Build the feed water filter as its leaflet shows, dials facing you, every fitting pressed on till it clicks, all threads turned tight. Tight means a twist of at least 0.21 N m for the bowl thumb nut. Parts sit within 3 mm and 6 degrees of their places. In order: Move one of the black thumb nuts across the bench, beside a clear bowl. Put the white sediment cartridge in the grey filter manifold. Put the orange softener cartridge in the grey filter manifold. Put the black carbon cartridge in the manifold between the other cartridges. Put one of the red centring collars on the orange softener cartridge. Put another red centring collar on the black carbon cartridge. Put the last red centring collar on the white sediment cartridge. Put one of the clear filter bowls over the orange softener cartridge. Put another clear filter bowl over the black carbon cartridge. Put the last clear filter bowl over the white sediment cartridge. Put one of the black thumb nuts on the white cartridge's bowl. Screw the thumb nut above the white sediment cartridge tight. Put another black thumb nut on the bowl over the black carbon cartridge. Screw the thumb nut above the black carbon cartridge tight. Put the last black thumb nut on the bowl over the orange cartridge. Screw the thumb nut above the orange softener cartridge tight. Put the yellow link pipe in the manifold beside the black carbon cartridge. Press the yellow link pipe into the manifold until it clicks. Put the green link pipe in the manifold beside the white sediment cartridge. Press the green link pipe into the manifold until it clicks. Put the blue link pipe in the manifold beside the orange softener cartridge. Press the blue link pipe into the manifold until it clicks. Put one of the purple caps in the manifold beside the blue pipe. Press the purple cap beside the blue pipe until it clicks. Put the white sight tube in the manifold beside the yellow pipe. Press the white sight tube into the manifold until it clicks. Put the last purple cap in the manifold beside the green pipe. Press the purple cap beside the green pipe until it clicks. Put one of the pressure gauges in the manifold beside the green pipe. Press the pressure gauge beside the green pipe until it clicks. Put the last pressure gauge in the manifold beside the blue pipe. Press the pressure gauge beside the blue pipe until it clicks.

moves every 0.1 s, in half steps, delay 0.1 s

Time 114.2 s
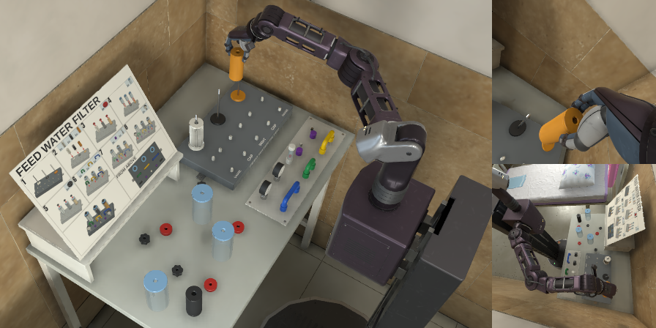C553 R517800574500600499425500567035t512514604i520561605m506561605r492535547l482535543e593768529

R514508563502520499500e457482490
R508504533504512501500e476490495
Re491502498
hold
hold
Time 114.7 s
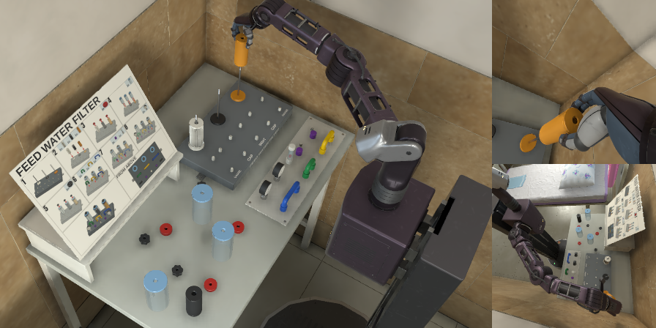C553 R520802588500600500437500577035t512514604i520561605m506561605r492535547l482535543e586766527

hold
hold
hold
R500496494
hold
hold
